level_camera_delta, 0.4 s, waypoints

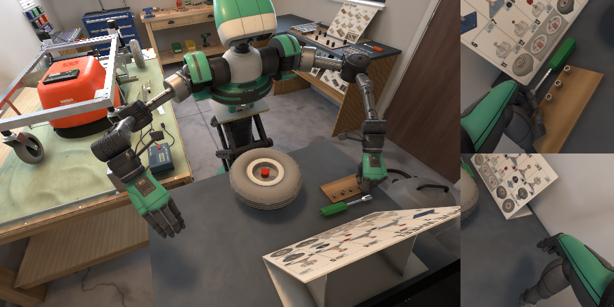R -202 496 305, 0 100 0, 74 0 -68, 95, tips 15 -8 124, 21 102 126, 4 102 125, -12 103 122, -27 100 104. L 436 672 495, 0 100 -1, 11 1 99, 2, tips 18 -34 106, 19 -57 108, 6 -45 64, -10 -42 58, -21 -41 52. Base. Camera 690, -5 69 73, 100 7 0

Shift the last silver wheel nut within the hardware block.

R500499501500500500501t500499500i500501499m500500500l500501499 L500501500499500500503t500503500i500499500m500500500r500501501l500500500 B500500500
